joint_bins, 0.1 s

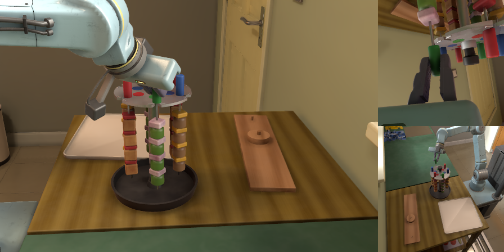R joints -85 -30 -79 100 -12 66 -74, 485 -54 270, 42 56 -71, -80 60 0, 14. Torso joints 509. Base. Camera 471 -729 510, 11 90 -42, 99 -11 2

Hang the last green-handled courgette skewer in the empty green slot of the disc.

128 130 130 131 130 124 131 0 128 128 128 128
